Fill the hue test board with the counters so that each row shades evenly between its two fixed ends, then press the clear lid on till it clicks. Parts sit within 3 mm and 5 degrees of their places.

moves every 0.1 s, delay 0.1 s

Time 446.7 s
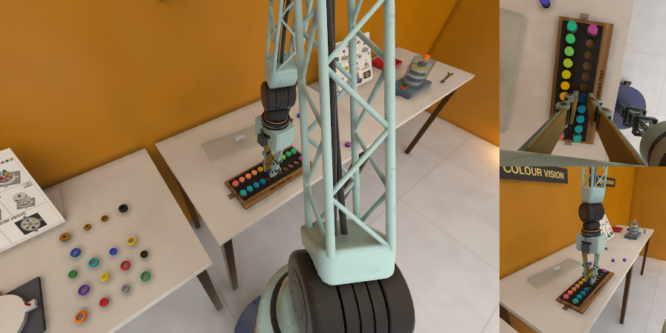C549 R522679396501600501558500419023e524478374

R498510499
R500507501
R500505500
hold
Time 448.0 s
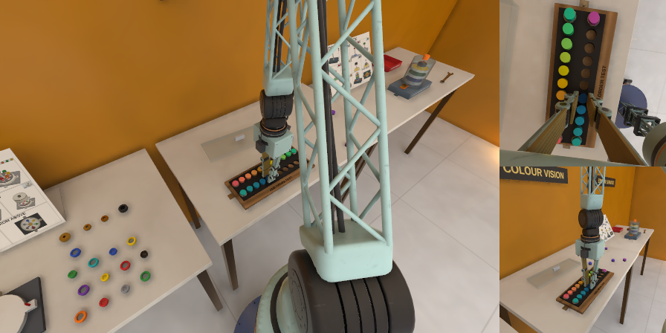C549 R521685395500600500558500419023e523484380

hold
hold
hold
R500499500
R500494501
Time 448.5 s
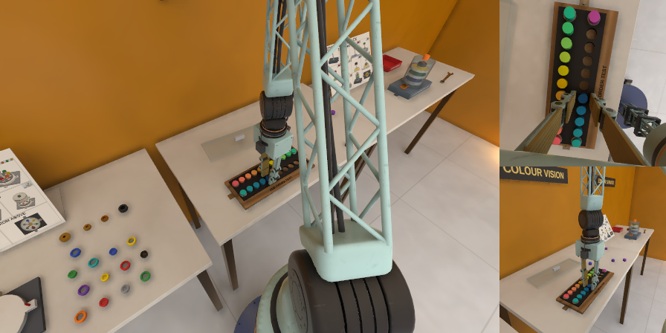C549 R521686395500600500558500419038e522484381

R501489503
R505485510
R509484521
R515489535500500500500
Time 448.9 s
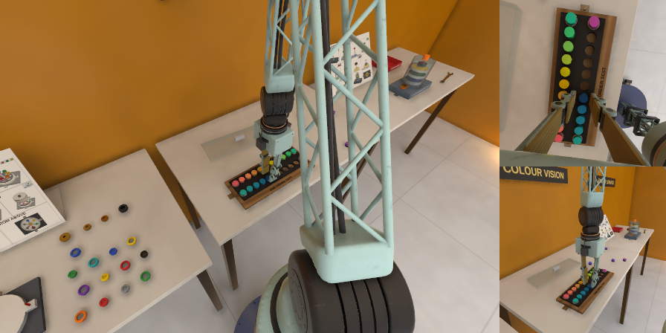C549 R522682397500600500558500419038e524481377

R520496547
R523501553
R523501554
R523500554
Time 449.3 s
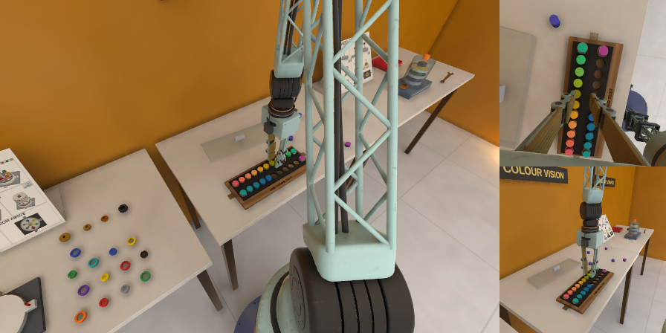C549 R529679414500600499558499419038e531482379

R524500555
R524500555
R524500555
R524501554
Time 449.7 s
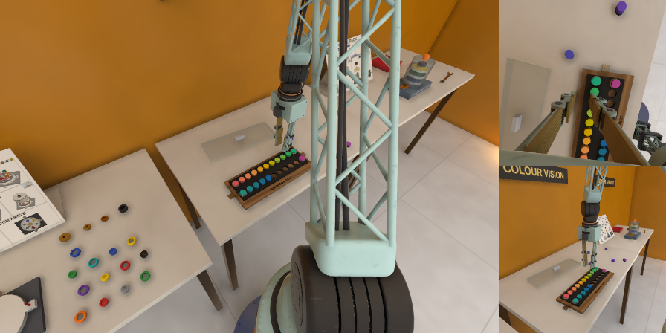C549 R539679437499600498558499419038e539489386

R524501554
R524501554
R523501555
R523501555
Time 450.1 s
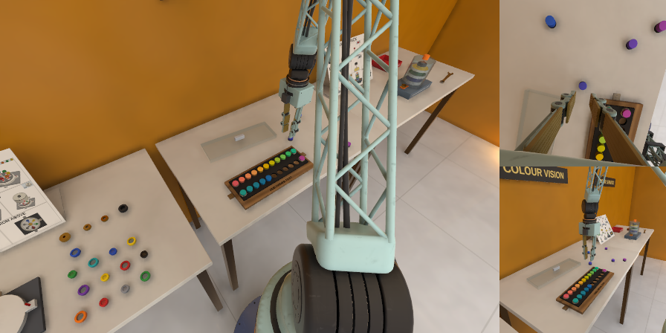C549 R549679460499600498558499419038e545498394

R523501555
R523501555
R523502554
R523505553
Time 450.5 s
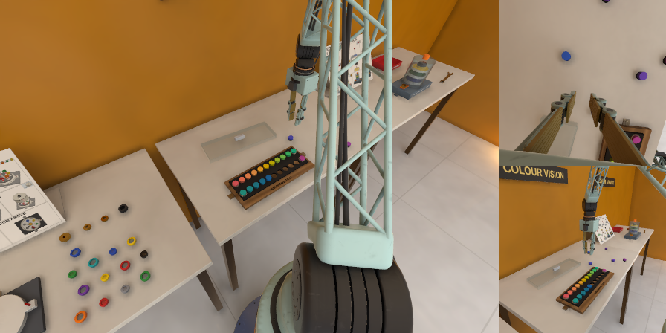C549 R558678483499600497558498419038e550510402

R521508550
R517511541
R513513531
R507512518
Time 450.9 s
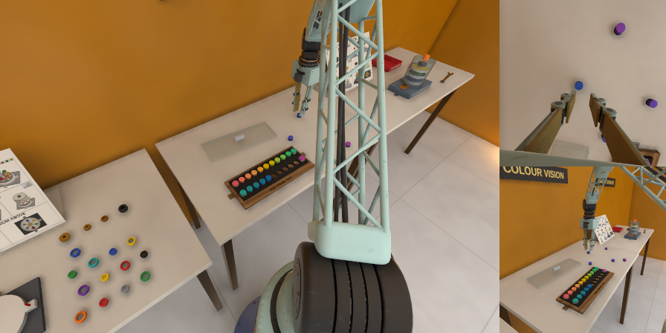C549 R567681503499600497558498419038e555526411

R503510508
hold
R499502500
hold
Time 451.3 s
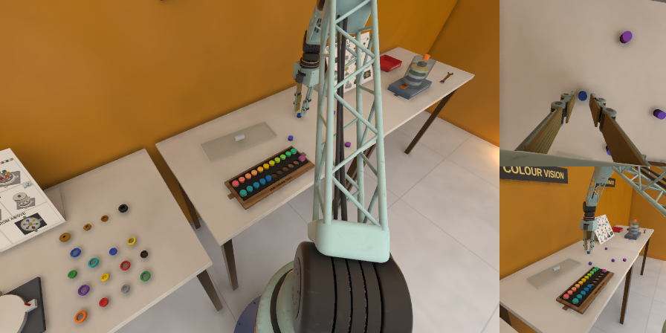C549 R569685508500600499558499419038e557531414

hold
R500505500
R500510500500500500493
R500513500
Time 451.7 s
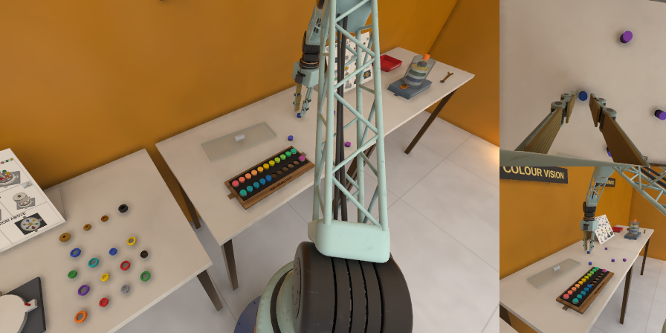C549 R569685508500600500558500419038e556531414

R500510501
R500504501
hold
R500500499501500500469
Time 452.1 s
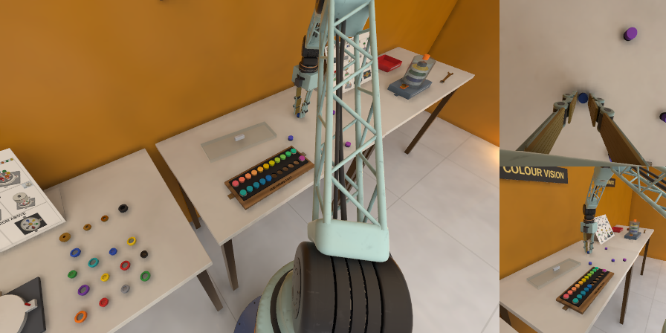C549 R569689508500600500558500419031e556533415

hold
hold
hold
R500499500
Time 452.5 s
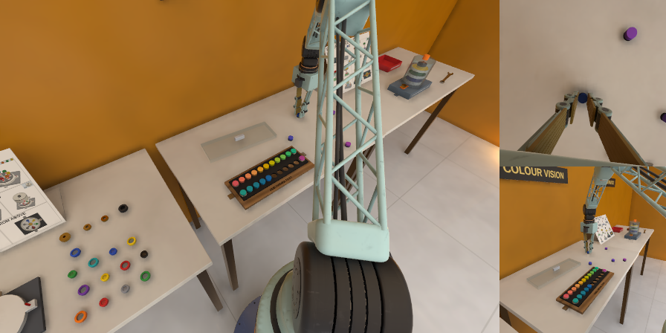C549 R569689508500600501558500419023e557533414

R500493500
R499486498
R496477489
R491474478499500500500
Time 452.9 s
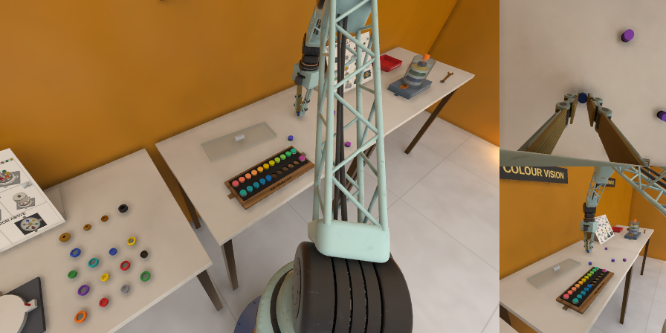C549 R569685507500600501558501419023e556531414

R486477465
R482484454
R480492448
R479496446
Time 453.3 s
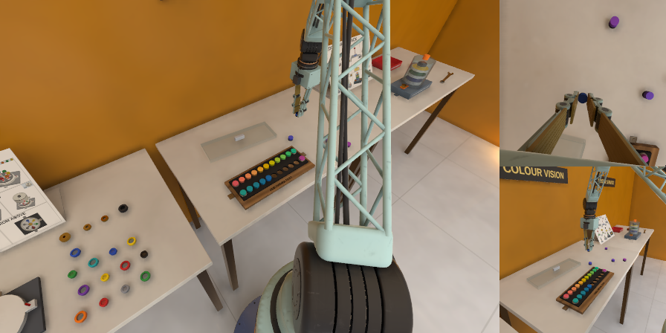C549 R563677491501600502558501419023e553514405

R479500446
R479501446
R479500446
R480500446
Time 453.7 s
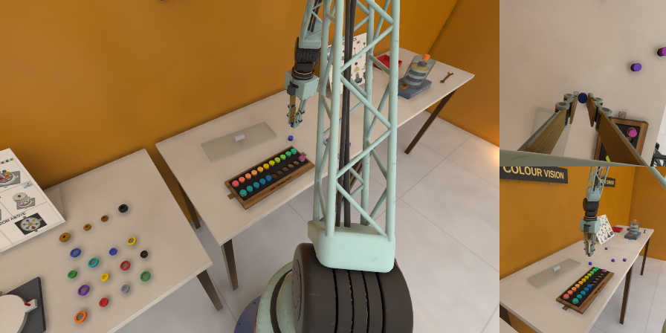C549 R554677469501600502558502419025e548500396

R479500446
R479501446
R479500446
R480500446
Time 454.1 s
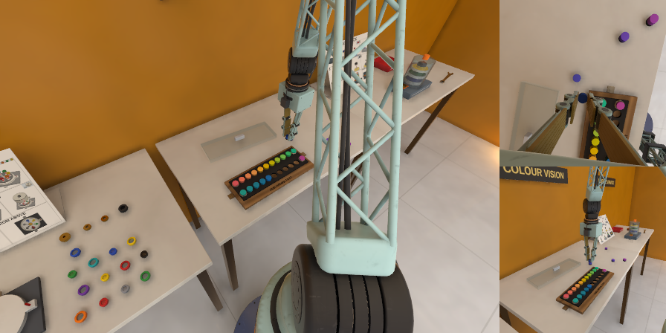C549 R545677446501600502558501418023e543490388

R479500446
R479501446
R479501446
R480500447
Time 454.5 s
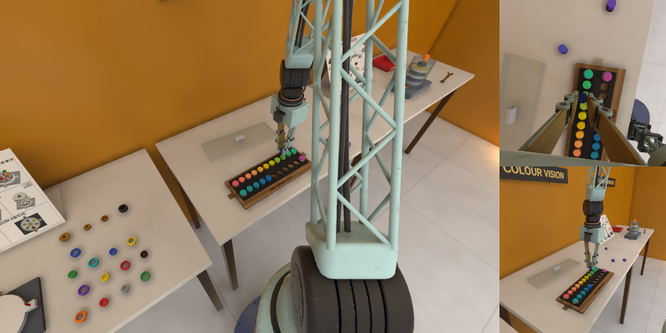C549 R536677423501600502558501419023e537483380

R481502451
R483505457
R487508467
R492509478
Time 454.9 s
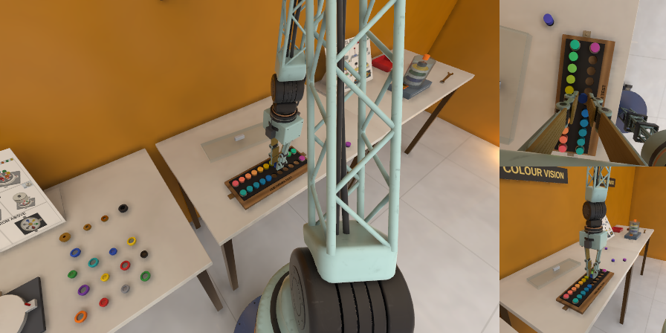C549 R529678404501600502558501419023e531479375

R496510489
R499509497
R500507500
R500506500
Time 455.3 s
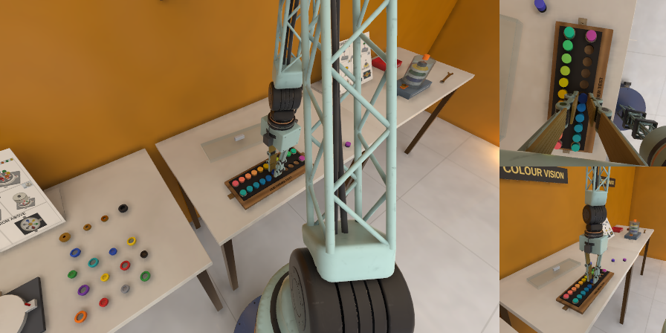C549 R527682399500600500558500418023e529481378

hold
hold
hold
hold
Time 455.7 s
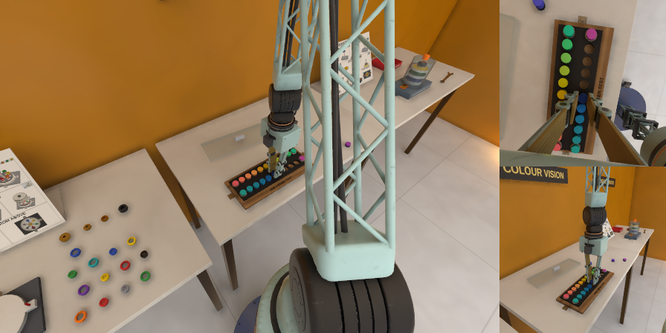C549 R527683399500600500558500418023e529482379

R500502501
R500504501
R500507500
R500508500500500500514
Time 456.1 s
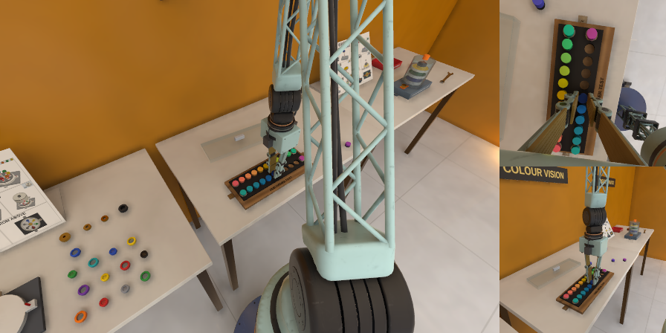C549 R527684400500600500558500419023e529483380

hold
hold
hold
hold
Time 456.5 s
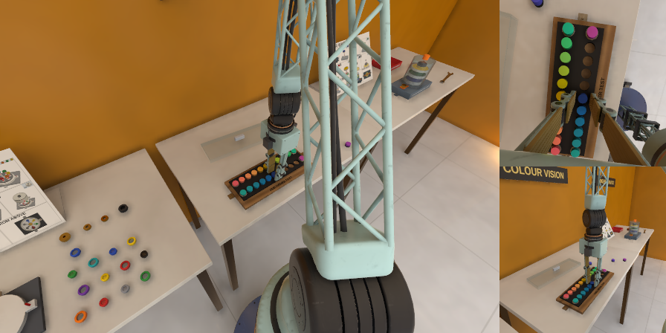C549 R527686400500600500558500419038e528485382

R500496500
R501490501
R504485508
R507484518
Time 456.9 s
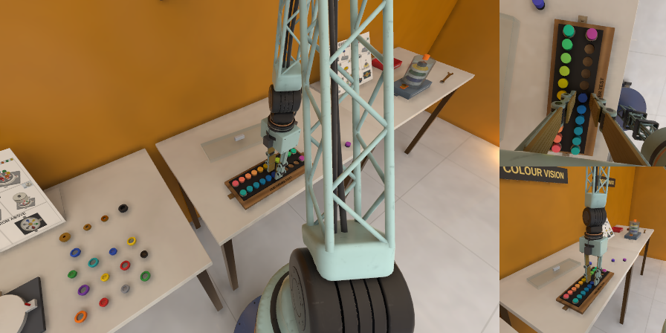C549 R527683400500600500558500419038e529483380

R513489531
R517495542
R520499549
R520500551
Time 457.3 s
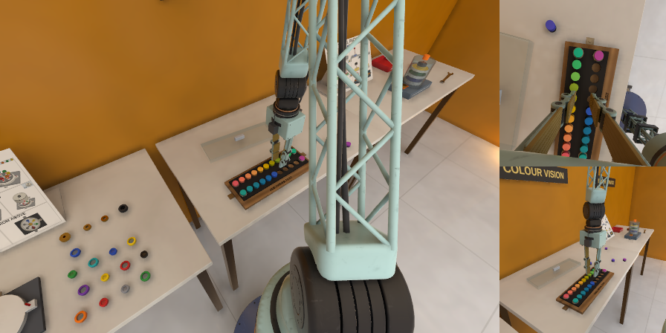C549 R533679414500600499558499419038e533481378

R521500552
R521501552502500499500
R521501551
R521501551
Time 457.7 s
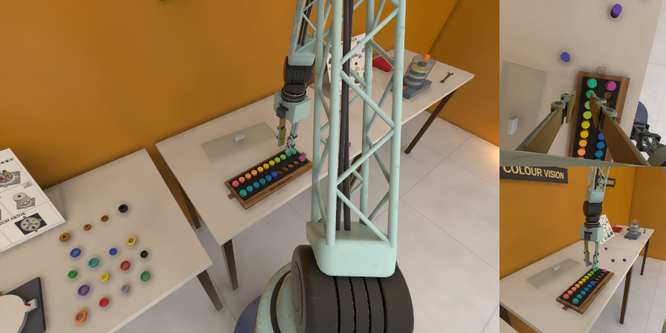C549 R542679436500600498558499419038e540487385

R520504550
R518507546
R514511536
R511512526
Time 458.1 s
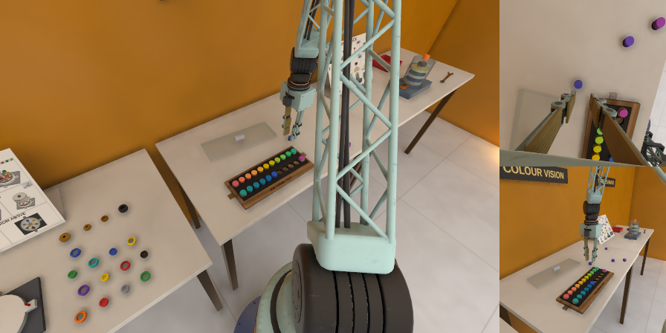C549 R550681456500600498558499419038e545496392

R506510515
R502508506
R500504501
hold
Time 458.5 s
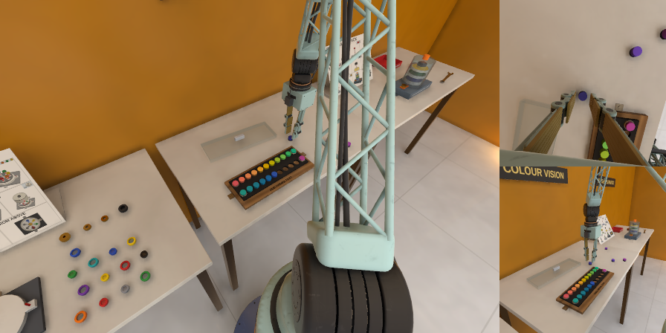C549 R552685461500600499558499419038e547502397

hold
R500505500
R500510500500500500493
R500512500
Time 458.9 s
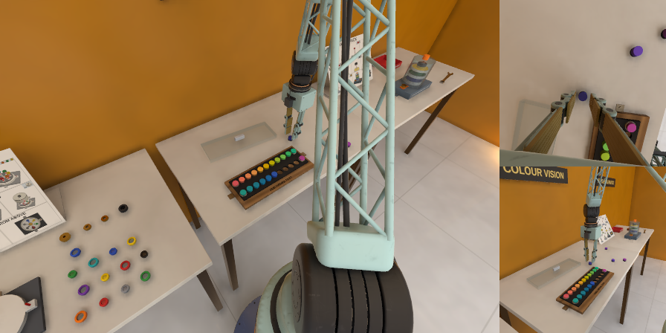C549 R552686461500600500558500419038e547502397

R500509500
R500506500
hold
hold
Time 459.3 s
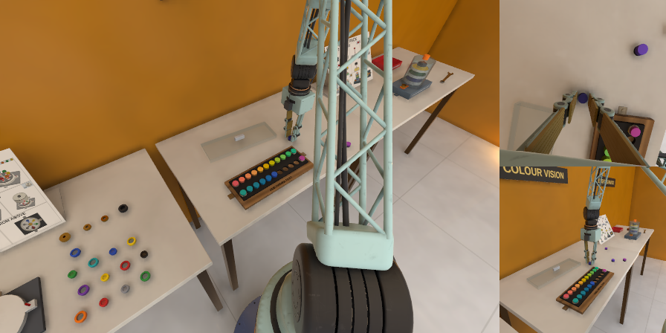C549 R552689461500600500558500419031e547505399

R500499500500500500469
hold
hold
hold
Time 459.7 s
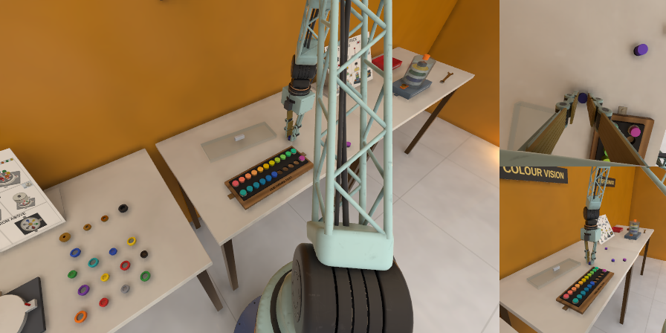C549 R552689461500600500558500419024e547505399

R500499500
R500494500
R499487498
R497479491
R494475482
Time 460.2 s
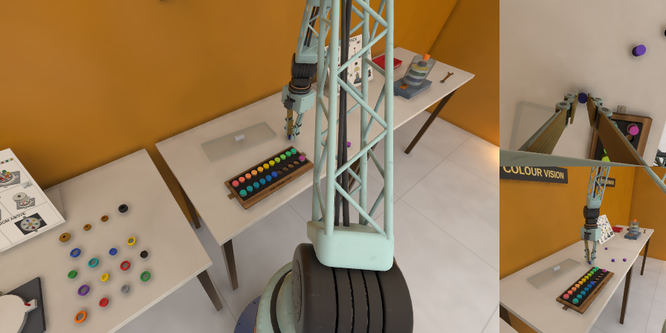C549 R552687461500600500558500419023e547503397

R490476469
R486483458
R484491451
R484497449
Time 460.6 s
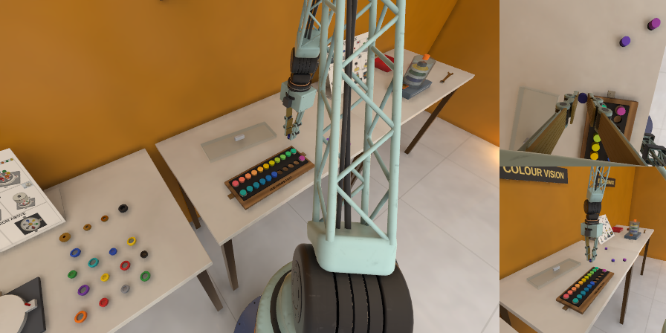C549 R548678449500600502558501419023e544491388

R484500449
R484501449
R484500448
R484501450
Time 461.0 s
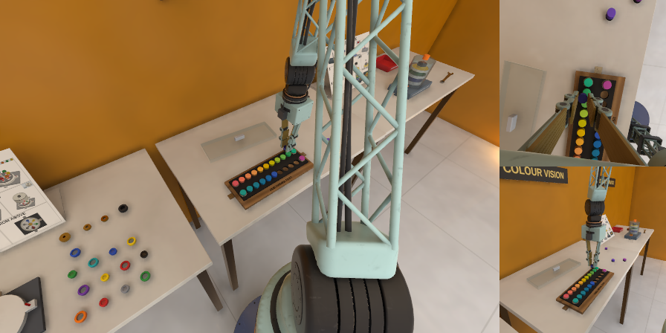C549 R541677428501600502558501419023e539483381

R485503455
R488506462
R492508473
R495508483
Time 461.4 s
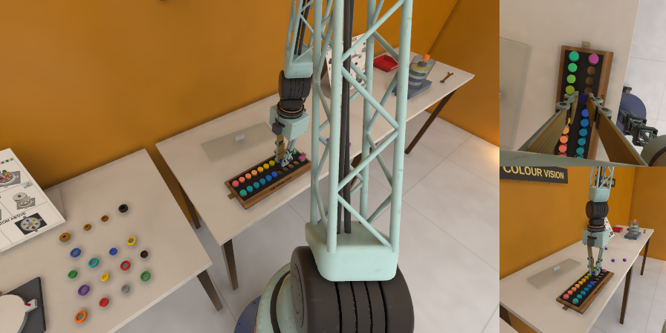C549 R535678409501600501558501418023e535480377

R498509493
R500509498
R500507500
R500505500
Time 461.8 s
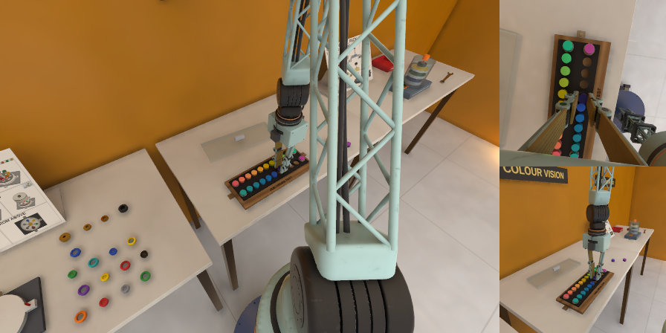C549 R534682404500600500558500419023e534482379

hold
hold
hold
R500502500
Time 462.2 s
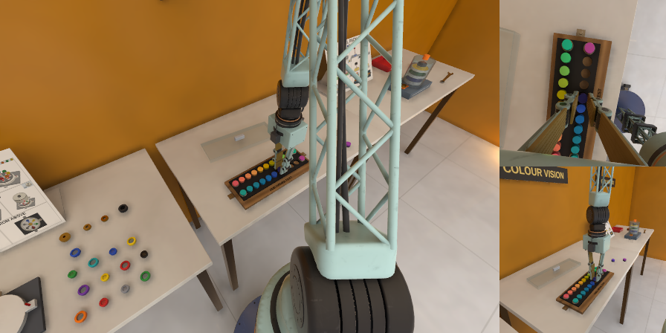C549 R534683404500600500558500419023e534483380

R500504501
R500507501
R500507500501500500514
R500505500
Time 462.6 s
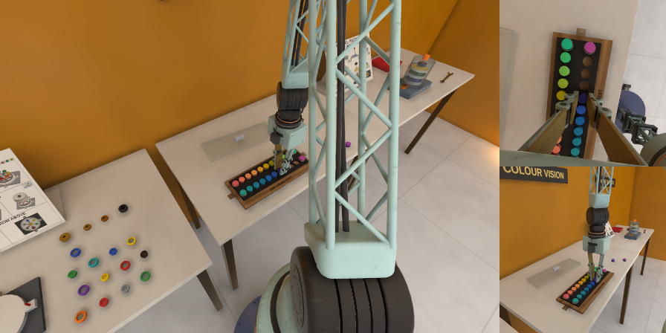C549 R534685404500600500558499419023e534484381

hold
R500500500
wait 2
R500499500
R500495500
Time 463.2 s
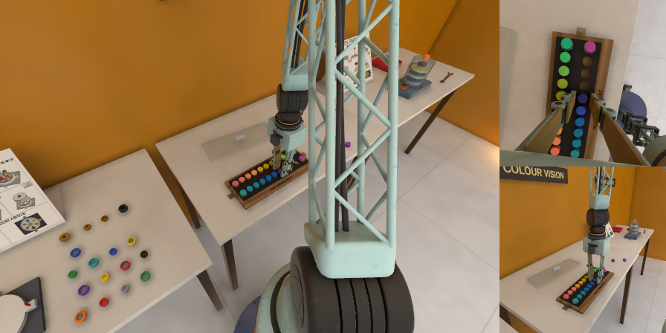C549 R534686404500600501558500419038e534485382

R502490501
R508485506
R517484514
R529489524499500500500
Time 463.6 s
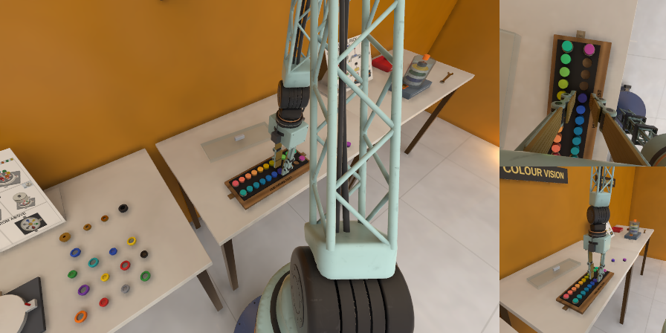C549 R535682405500600501558500419038e535482379

R538496531
R543500535
R545500535
R545500536
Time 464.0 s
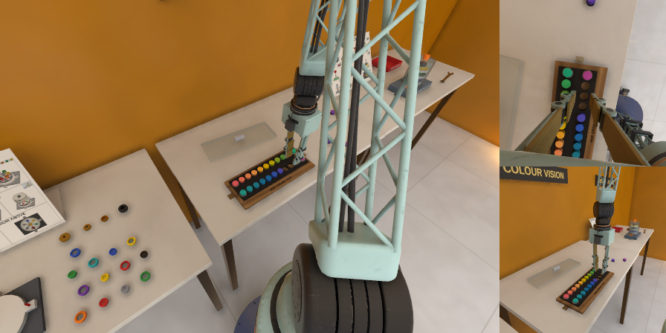C549 R549679417499600499558500419038e546483380

R546500537
R545500537
R546500537
R545501536
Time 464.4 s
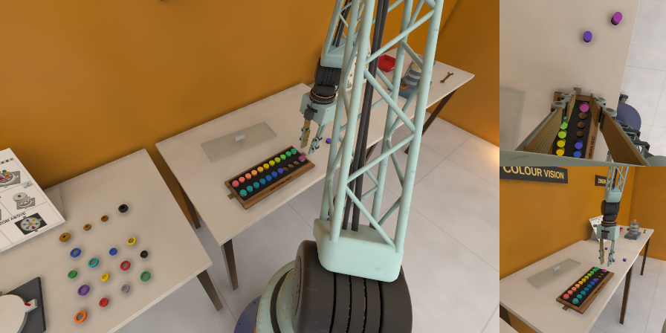C549 R568679432499600499558500419038e559488383

R545502536
R543504535
R541507533
R533510527
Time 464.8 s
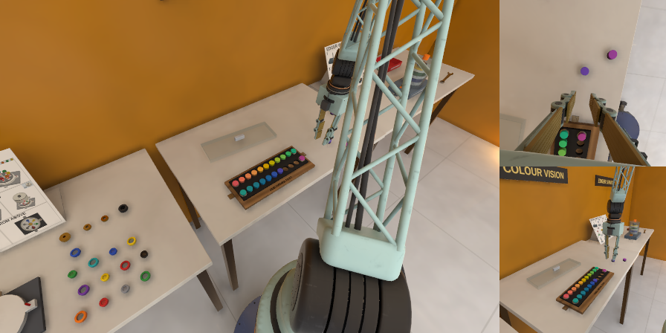C549 R587679447499600498558499419038e571495387

R524512520
R513511511
R506508505
R502504501
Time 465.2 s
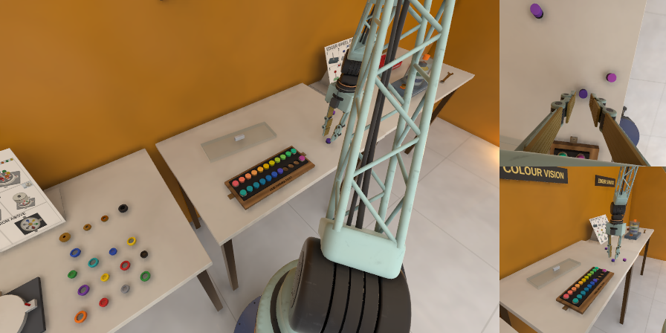C549 R598684456499600498558499419038e577503392

hold
hold
hold
R500506500
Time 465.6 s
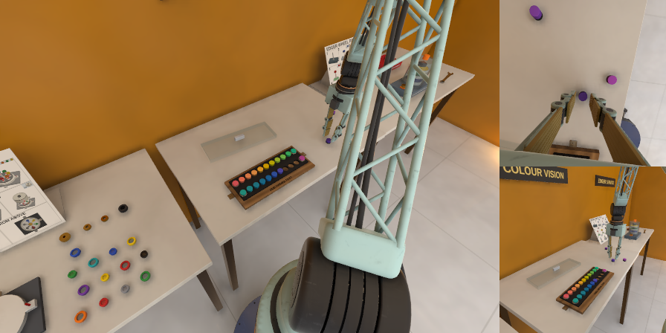C549 R598685456500600500558500419038e577503392

R500511500500500500493
R500512500
R500509500
hold
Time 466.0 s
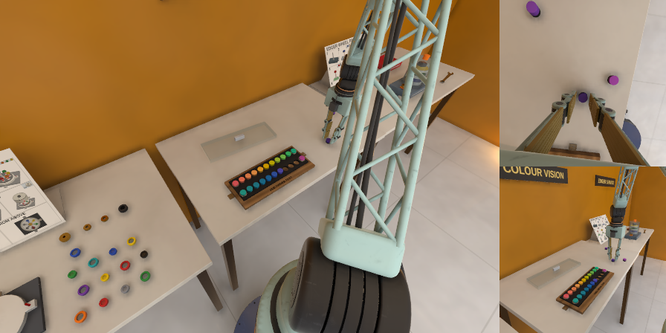C549 R598688456500600499558500419031e578506394

R500502500
hold
R500500500500500500469
hold
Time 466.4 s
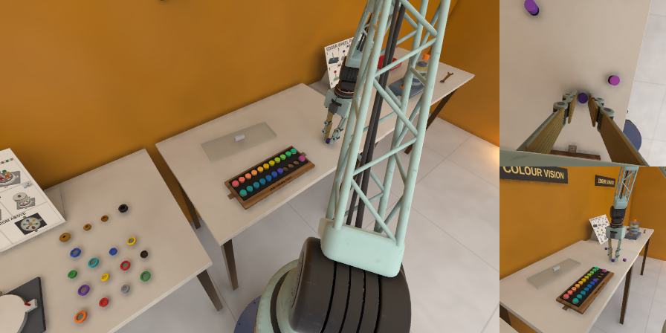C549 R598689456500600500558500419031e578507394

hold
hold
R499497500
R499490500
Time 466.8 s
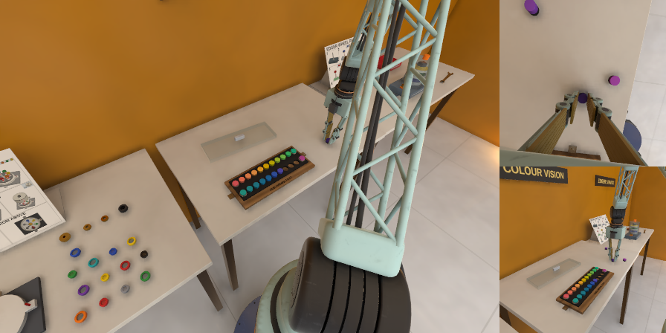C549 R598689456500600500558500419024e578507394

R496482496
R489475490
R478475482
R468479474
